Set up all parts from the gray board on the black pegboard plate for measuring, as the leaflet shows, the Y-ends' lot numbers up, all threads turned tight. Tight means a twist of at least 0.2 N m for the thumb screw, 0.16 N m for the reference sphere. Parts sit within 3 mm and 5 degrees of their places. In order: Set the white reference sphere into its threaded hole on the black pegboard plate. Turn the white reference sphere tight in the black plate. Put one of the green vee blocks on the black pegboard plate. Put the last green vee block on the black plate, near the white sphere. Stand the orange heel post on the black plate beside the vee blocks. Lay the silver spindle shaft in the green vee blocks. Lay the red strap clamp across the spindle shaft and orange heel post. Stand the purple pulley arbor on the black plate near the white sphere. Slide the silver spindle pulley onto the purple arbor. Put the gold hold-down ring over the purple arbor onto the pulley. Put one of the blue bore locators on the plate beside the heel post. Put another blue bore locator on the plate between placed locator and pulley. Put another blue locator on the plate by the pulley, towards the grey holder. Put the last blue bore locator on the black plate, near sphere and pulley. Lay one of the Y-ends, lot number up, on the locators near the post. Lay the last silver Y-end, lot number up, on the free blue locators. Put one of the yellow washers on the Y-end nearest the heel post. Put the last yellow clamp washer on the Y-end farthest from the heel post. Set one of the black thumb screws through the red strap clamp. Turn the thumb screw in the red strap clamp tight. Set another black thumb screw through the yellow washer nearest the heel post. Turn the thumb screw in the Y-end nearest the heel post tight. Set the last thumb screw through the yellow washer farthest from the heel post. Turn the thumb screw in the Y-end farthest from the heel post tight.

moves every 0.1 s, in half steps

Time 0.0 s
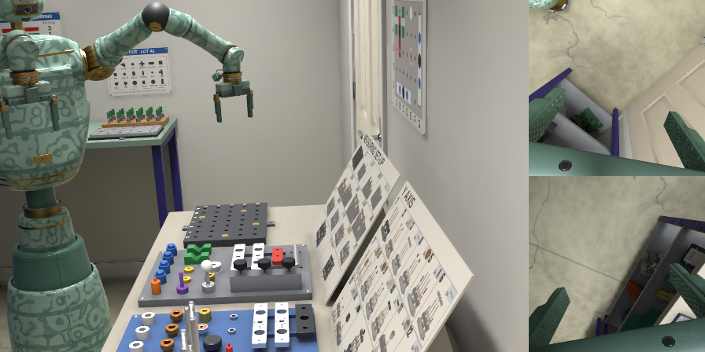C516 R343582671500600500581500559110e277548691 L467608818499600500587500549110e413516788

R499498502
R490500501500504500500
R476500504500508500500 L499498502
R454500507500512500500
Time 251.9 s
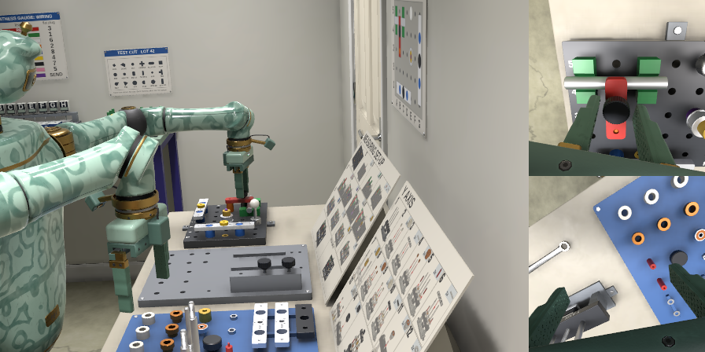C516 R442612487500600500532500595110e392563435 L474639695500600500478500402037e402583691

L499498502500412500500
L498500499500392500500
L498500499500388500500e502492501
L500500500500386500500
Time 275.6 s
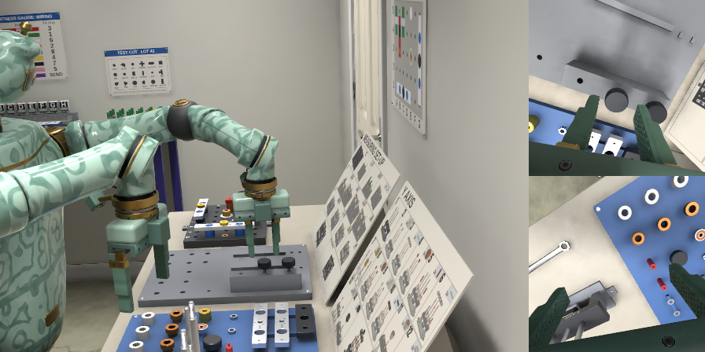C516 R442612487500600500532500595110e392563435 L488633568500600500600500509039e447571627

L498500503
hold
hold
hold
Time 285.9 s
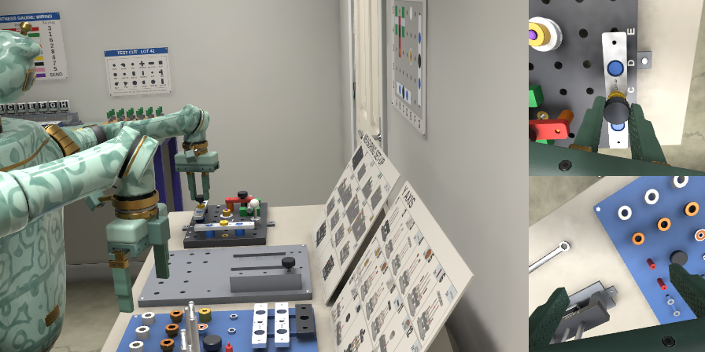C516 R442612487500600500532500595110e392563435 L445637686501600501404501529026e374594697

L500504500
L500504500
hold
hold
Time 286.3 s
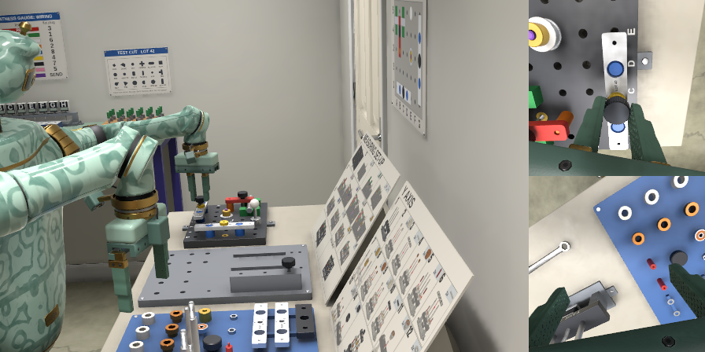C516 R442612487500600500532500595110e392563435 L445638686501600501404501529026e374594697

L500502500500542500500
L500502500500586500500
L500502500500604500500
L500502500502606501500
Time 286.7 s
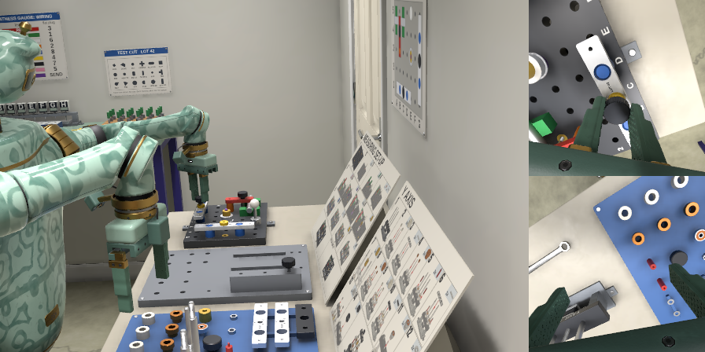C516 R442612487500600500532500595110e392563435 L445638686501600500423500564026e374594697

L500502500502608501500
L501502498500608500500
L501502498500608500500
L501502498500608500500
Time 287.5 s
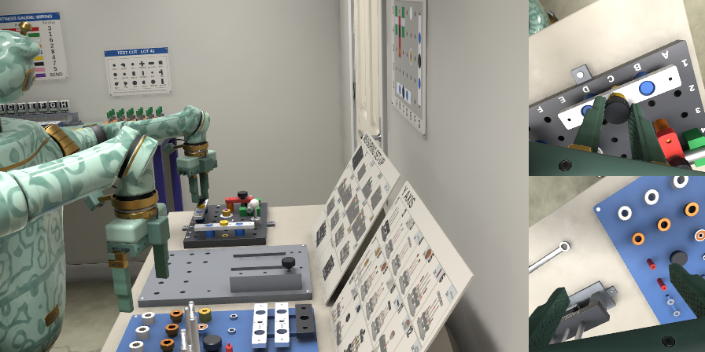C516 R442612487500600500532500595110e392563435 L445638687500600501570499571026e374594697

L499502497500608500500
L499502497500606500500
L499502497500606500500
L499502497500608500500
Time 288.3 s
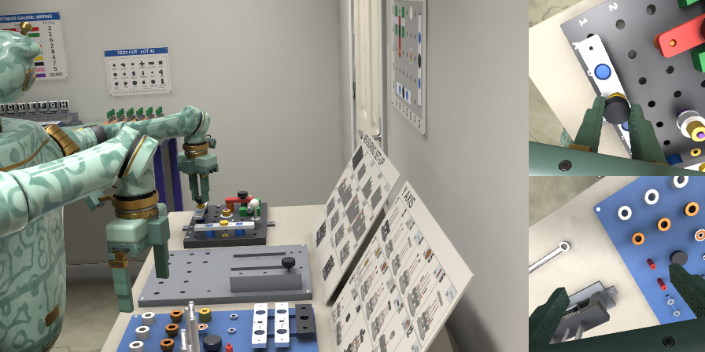C516 R442612487500600500532500595110e392563435 L446638687501600501572500430026e374595697

L499502497500606500500
L499502497500606500500
L499502497500608500500
L499500497500608500500
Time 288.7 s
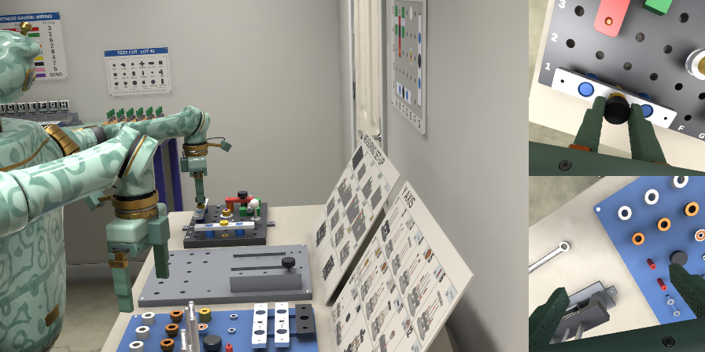C516 R442612487500600500532500595110e392563435 L446638686501600501502501400026e374595697

L498500499500608500500
L498500499500600500500e501510498
L498500499500562500500
L498500499500524500511
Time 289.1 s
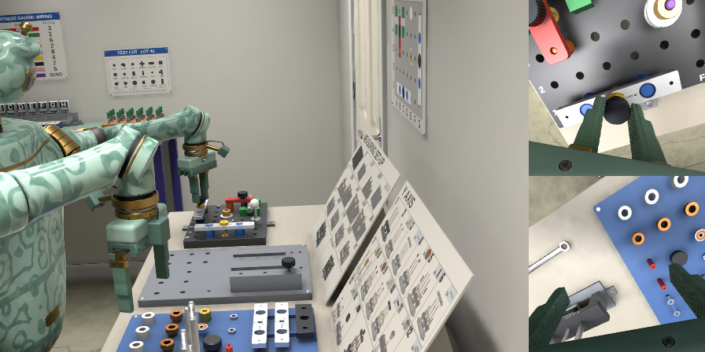C516 R442612487500600500532500595110e392563435 L446638686501600500441501419026e375596696

hold
hold
L500500500
L500500500500492500500
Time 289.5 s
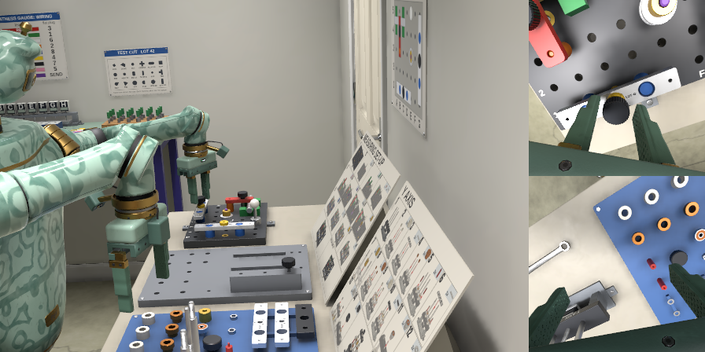C516 R442612487500600500532500595110e392563435 L445638686501600500439501421037e375596696

L500500500500454500500
L498498499500412500500e499490502
L498498499500392500500
L500500500500390500500e502490501
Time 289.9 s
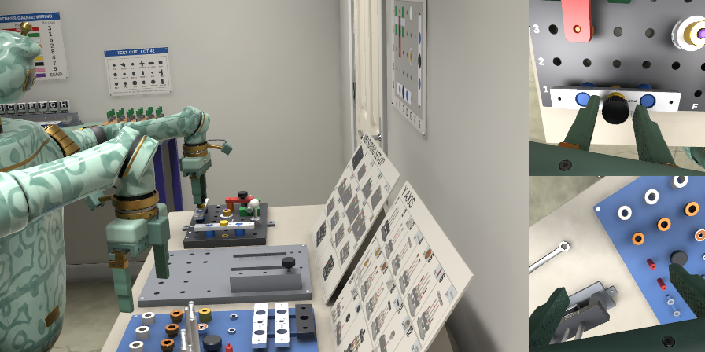C516 R442612487500600500532500595110e392563435 L445638686501600500478501403037e374594697

L500500500500388500500
L500498500500386500500e497496501
L497498501500388500500
L499500502500388500500
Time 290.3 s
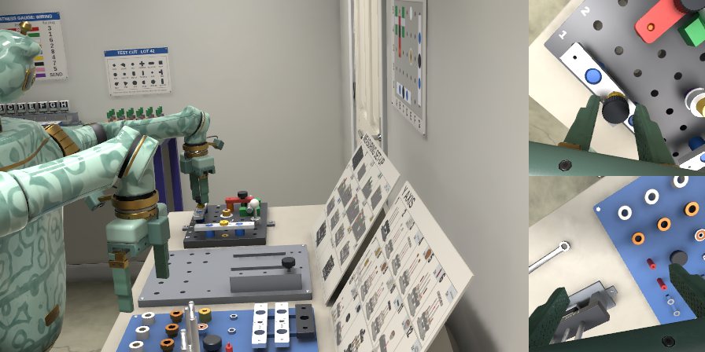C516 R442612487500600500532500595110e392563435 L446638686501600501565500424037e374593697

L500500500500388500500
L500500500500388500500e502492501
L498498499500388500500
L498498499500388500500e500498500
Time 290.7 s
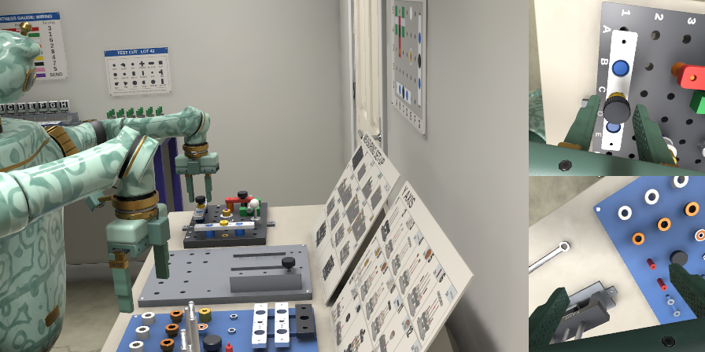C516 R442612487500600500532500595110e392563435 L446639686501600501599499485037e374591697

L500498500500388500500
L500500500500388500500
L500500500500388500500
L498500499500388500500e498500499
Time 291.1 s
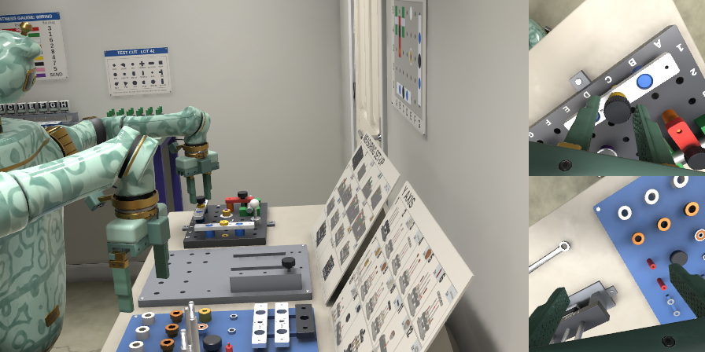C516 R442612487500600500532500595110e392563435 L446638686501600501571499571037e374589697

L497498501498388499500
L499498502498388499500
L500500500500388500500
L500500500500388500500e503494499
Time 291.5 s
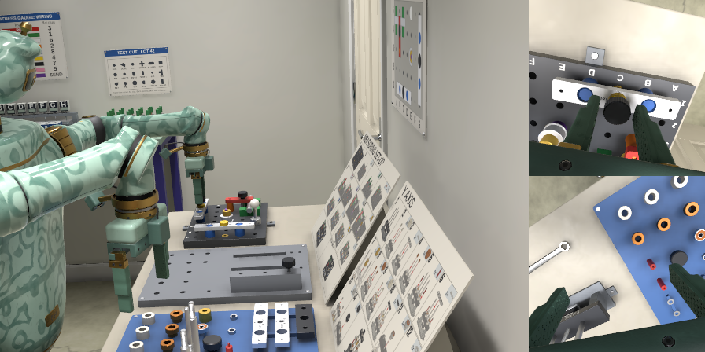C516 R442612487500600500532500595110e392563435 L445638686501600501507499600037e374588697

L498500499500388500500
L498498499500388500500
L498498499500388500500e499498497
L500500500498388499500
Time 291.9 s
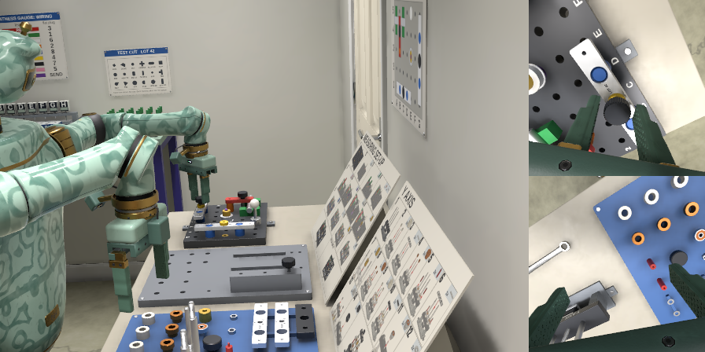C516 R442612487500600500532500595110e392563435 L445638686500600501424499565037e374587697

L500500500498388499500
L497500501500396500500
L498498499500434500500
Le499504502
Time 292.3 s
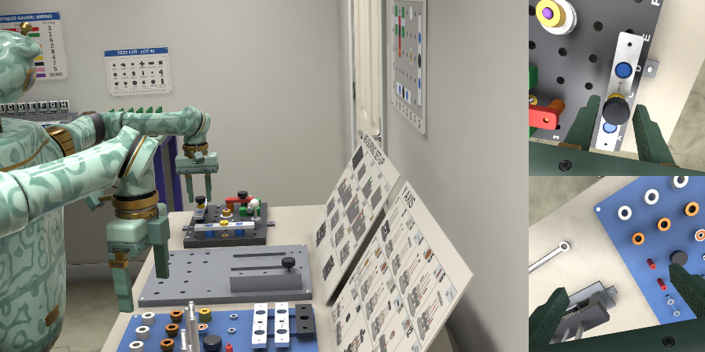C516 R442612487500600500532500595110e392563435 L445639686500600501400500505037e374585697

L500498500500496500500
hold
hold
L499498502
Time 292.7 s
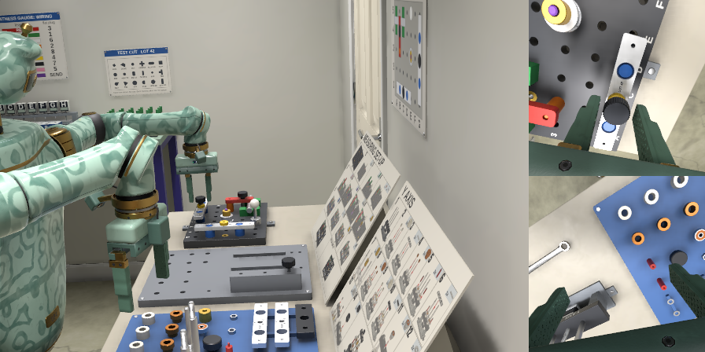C516 R442612487500600500532500595110e392563435 L445638686500600501400500500037e374586697

L501498503500500500463
hold
hold
hold
L500500500500508500500
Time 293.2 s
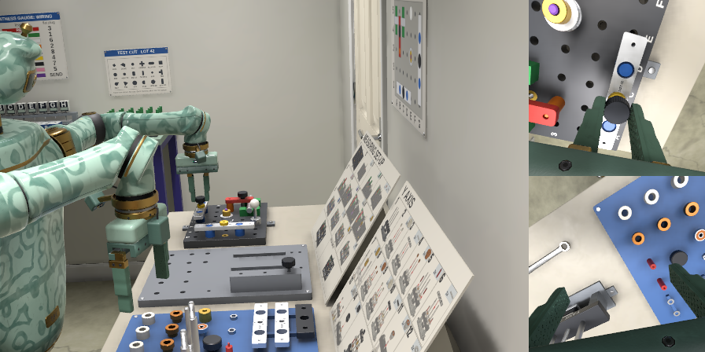C516 R442612487500600500532500595110e392563435 L445638686500600501400500500026e374586697

L500500500500546500500
L500500500500588500500
Re501500498 L500498500500608500500e500508500
L500498500500612500500
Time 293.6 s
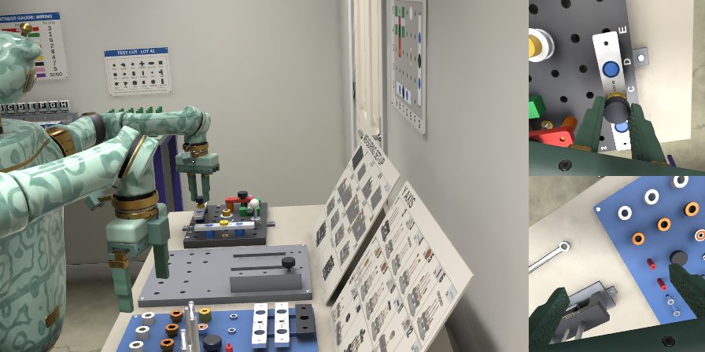C516 R442612487500600500532500595110e392564435 L445638686500600501414500551026e374586697

L500498500500612500500
Re501500498 L500498500500612500500e500508500
L500498500500612500500
L500498500500612500500
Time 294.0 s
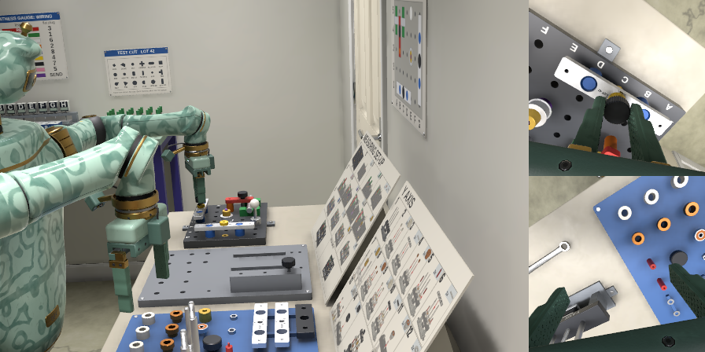C516 R442612487500600500532500595110e392564435 L445638686500600501479499598026e374588697

L500498500500612500500
L500498500500612500500e501508498
L500498500500612500500
L500498500500612500500
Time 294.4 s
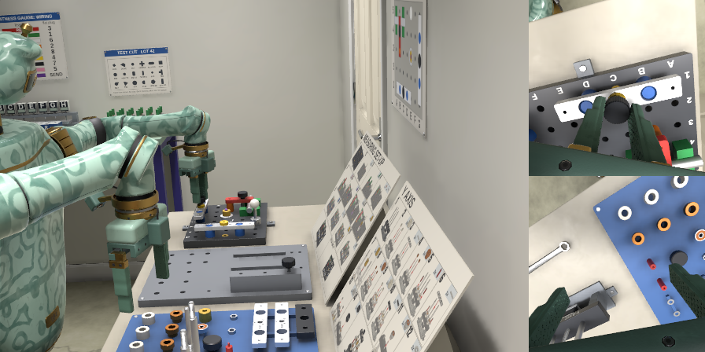C516 R442612487500600500532500595110e392564435 L445638686500600501557499582026e374589697

L500498500500612500500e499508497
L500498500500612500500
L500498500500614500500
L500498500500614500500e501510498
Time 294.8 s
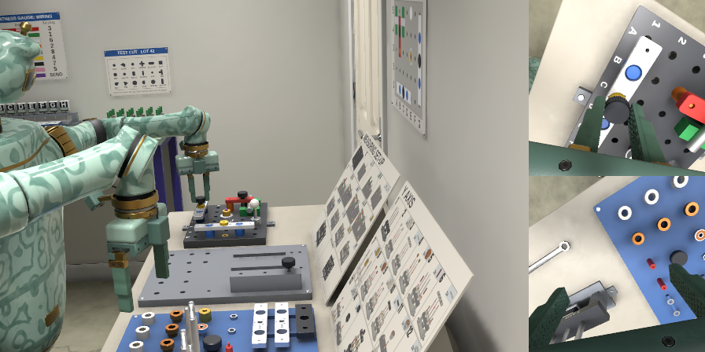C516 R442612487500600500532500595110e392563435 L445638686500600501597500524026e374590697

L500498500500612500500
L500498500500612500500
L500498500500612500500e501510498
L500498500500612500500
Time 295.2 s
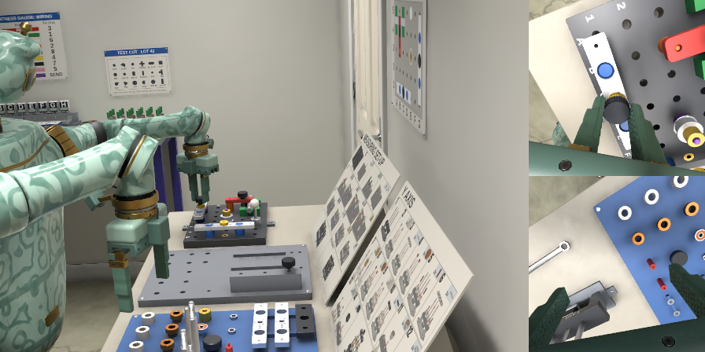C516 R442612487500600500532500595110e392563435 L445638686500600501583500445026e374592697

L500498500500612500500
L500498500500612500500e501512498
L500498500500612500500
L500498500500612500500
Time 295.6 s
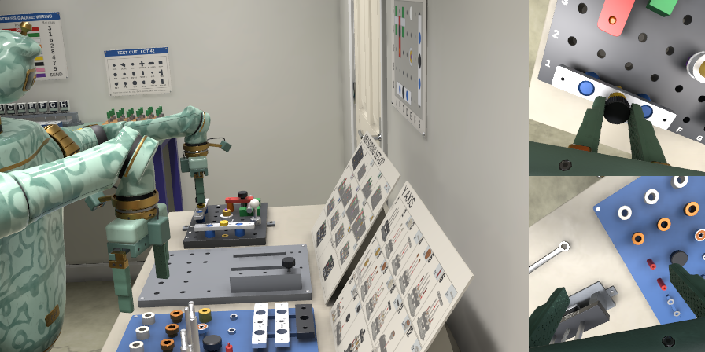C516 R442612487500600500532500595110e392563435 L445638686500600501506501400026e375594697

L500498500500612500500e501510498
L500498500500606500500
L500498500500568500500
L500498500500524500511
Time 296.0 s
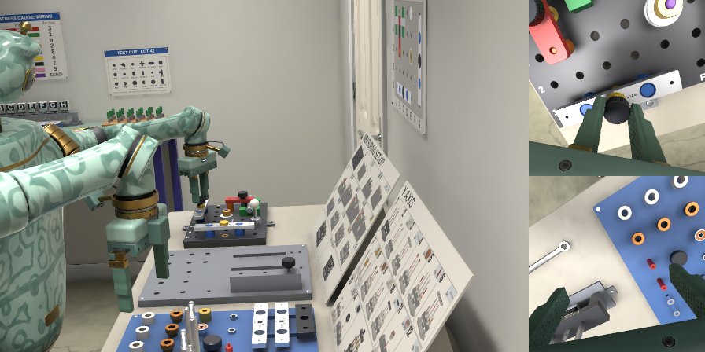C516 R442612487500600500532500595110e392563435 L445638686500600501440501420026e375596696

hold
L500498500500500500500
hold
L498498499500492500500
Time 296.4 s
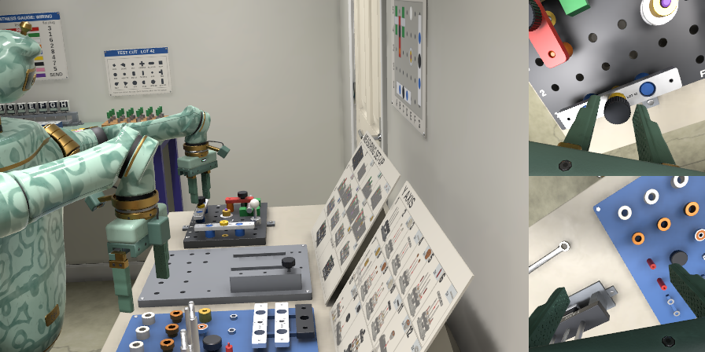C516 R442612487500600500532500595110e392563435 L446638686500600501439501421037e375596696

L498498499500454500500
L500500500500412500500e497498501
L499500502500392500500
L500500500500388500500
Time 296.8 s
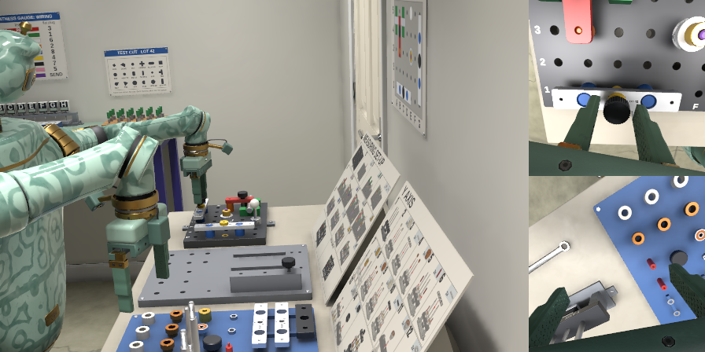C516 R442612487500600500532500595110e392563435 L446638687500600501488501401037e375595697

L498498499500388500500e499490502
L498498499501388498500
L500500500501388498500
L500500500500388500500e497494501
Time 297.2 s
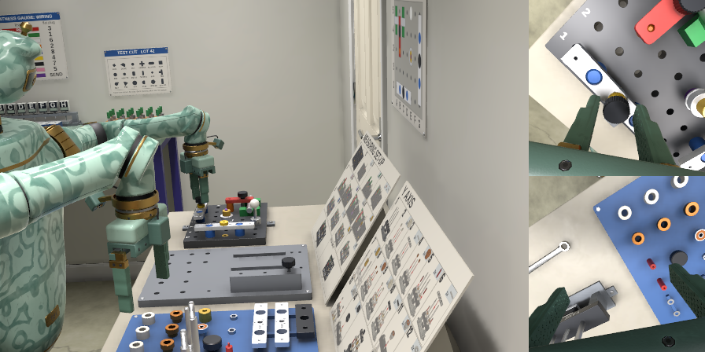C516 R442612487500600500532500595110e392564435 L446638686501600501556500417037e374592697

L500498500500388500500
L499498502500388500500
L497500501500388500500e497496501
L498500499500388500500
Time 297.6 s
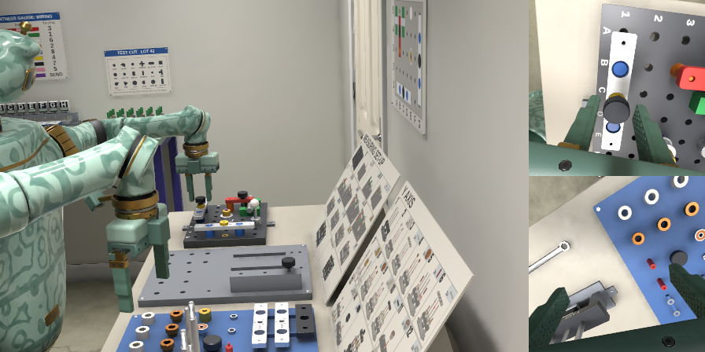C516 R442612487500600500532500595110e392563435 L446638687500600501599500485037e374591697

L500498500500388500500
L500498500500388500500
L500500500500388500500e500496500
L498500499500388500500
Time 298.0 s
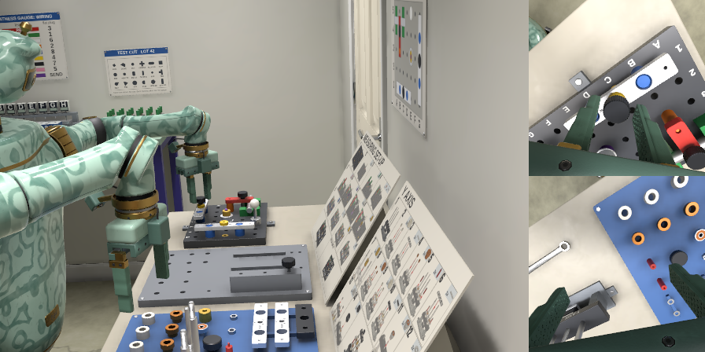C516 R442612487500600500532500595110e392563435 L446638686500600501571499570037e374589697

L500498500498388499500
L498498499500388500500e496498500
L497498501500388500500
L500500500500388500500
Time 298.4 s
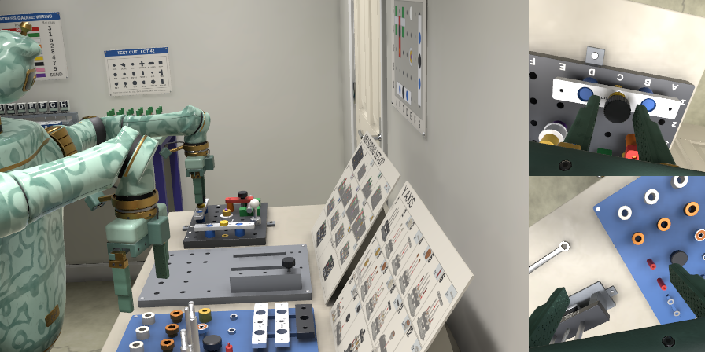C516 R442612487500600500532500595110e392563435 L446638686500600501507499600037e374588697

L500500500500388500500
L500498500500388500500e498496499
L498498499500388500500
L497500501500388500500
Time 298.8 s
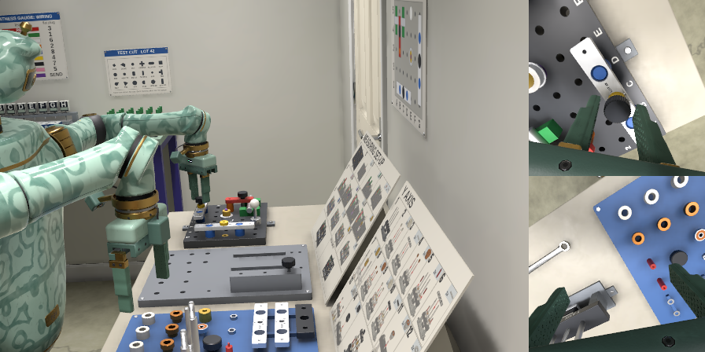C516 R442612487500600500532500595110e392563435 L446638686500600501424500565037e374587697

L500500500500388500500e496496500
L500500500500396500500
L500498500500434500500
L500498500501476498500
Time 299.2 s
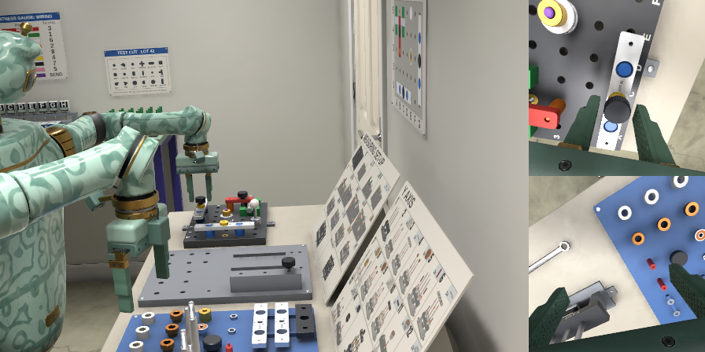C516 R442612487500600500532500595110e392564435 L446638686500600501400500505037e374585697

hold
L498500499500500500500
hold
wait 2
L497500501500500500463
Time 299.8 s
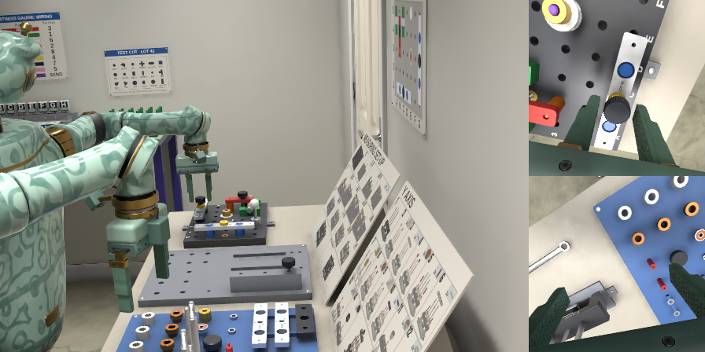C516 R442612487500600500532500595110e392564435 L446638686500600501400500500037e374585697

hold
hold
L500500500
L500500500500508500500
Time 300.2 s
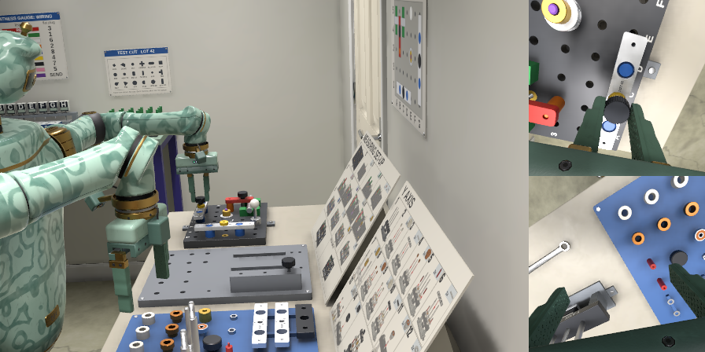C516 R442612487500600500532500595110e392564435 L445638686500600501400500500026e374585697

L500500500500546500500
Re501500498 L500500500500588500500e498510499
L498500499500608500500
L498500499500612500500
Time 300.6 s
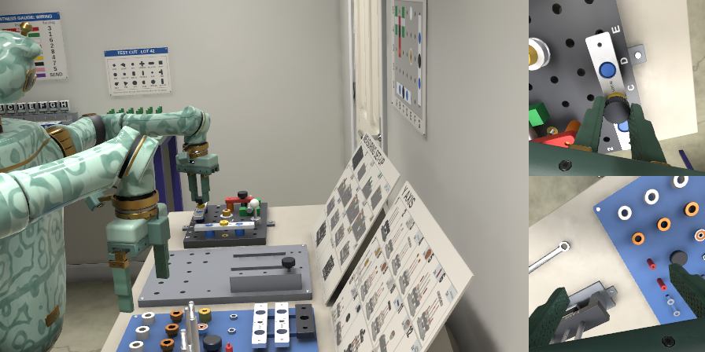C516 R442612487500600500532500595110e392564435 L445638686501600501419500559026e374587697

L498500499500612500500
Re501500498 L500500500500612500500e500508500
L500500500500612500500
L500500500500612500500
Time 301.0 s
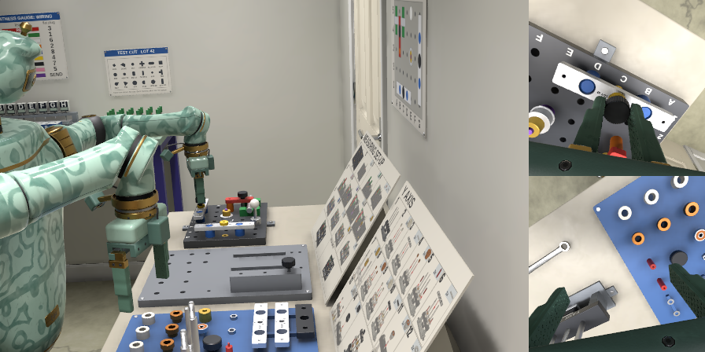C516 R442612487500600500532500595110e392564435 L445638686501600501479499598026e374588697

L500500500500612500500e499508497
L498500499500612500500
L500500500500612500500
L500500500500612500500e501508498
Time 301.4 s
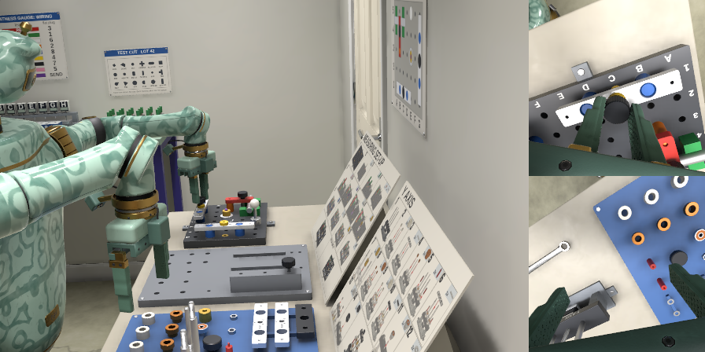C516 R442612487500600500532500595110e392564435 L445638686501600501565499576026e374589697

L500500500500612500500
L500500500500614500500
L498500499500612500500e501508498
L500500500500612500500
